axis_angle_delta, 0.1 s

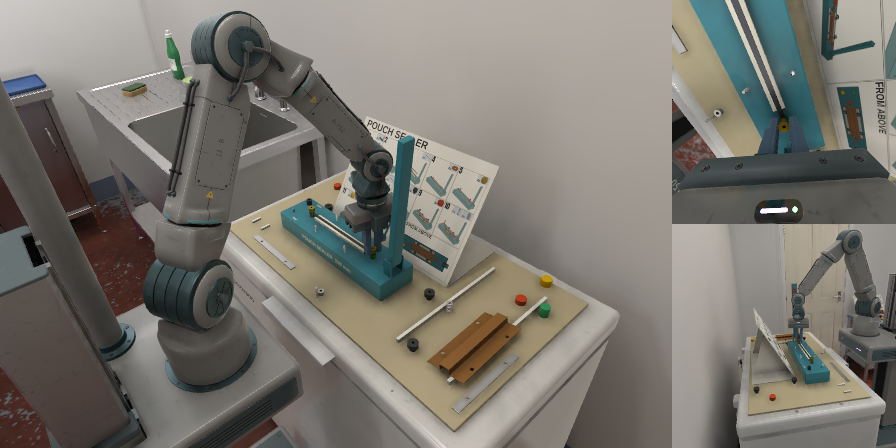R 479 28 95, 0 0 -100, 97 -25 0, 15. Base. Camera -74 -601 764, 48 66 -58, 78 -62 -6

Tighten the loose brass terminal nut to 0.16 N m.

position: -0.1 -0.1 0.0; rotation: 0.00 0.00 -1.00 25.9; gripper: 0.8
base: 0.0 0.0 0.0
